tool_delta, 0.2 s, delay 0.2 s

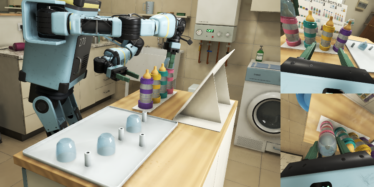R 163 255 1309, -11 99 -2, 16 -1 -99, 57. L -27 313 1219, 84 17 -52, -53 1 -85, 74. Base. Camera 416, 1 31 95, 100 -5 0

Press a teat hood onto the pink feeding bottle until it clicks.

R499500509500511500490 L500500500500500500500 B500500500
